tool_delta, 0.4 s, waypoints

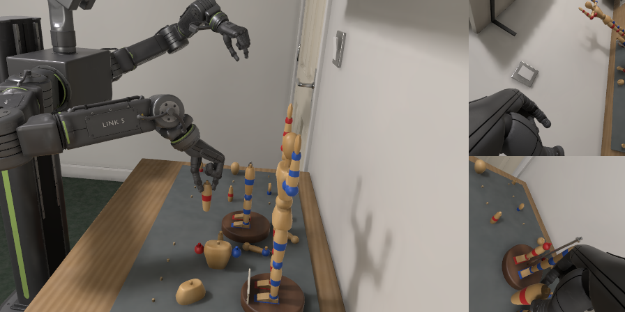R -35 395 784, 7 99 -16, 91 0 42, 10, tips 13 22 105, 13 51 106, 6 38 52, -8 35 47, -18 35 43. L 32 167 1243, 42 91 -5, -63 33 70, 17, tips 13 -19 104, 12 -60 105, 6 -37 62, -8 -33 55, -18 -33 50. Base. Camera 538, 2 38 93, 100 -6 0

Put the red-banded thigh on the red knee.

R515602450499500500490t502513497i501487496m500500500r500499500l500500500 L500500500500500500501t500499500i500500500m500500500l500500500 B500500500
